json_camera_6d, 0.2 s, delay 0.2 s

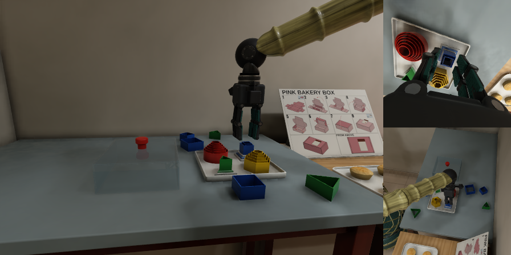R 168 16 626, 0 98 21, 99 -3 15, 40. Camera 233, 1 -98 -21
{"arm": {"position": [0.168, 0.016, 0.626], "rotation": [-0.157, -0.212, 0.965, 0.988, -0.029, 0.155], "gripper": 0.040}}

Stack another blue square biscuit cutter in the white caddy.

{"arm": {"position": [0.117, -0.006, 0.678], "rotation": [-0.313, -0.204, 0.928, 0.950, -0.062, 0.306], "gripper": 0.061}}
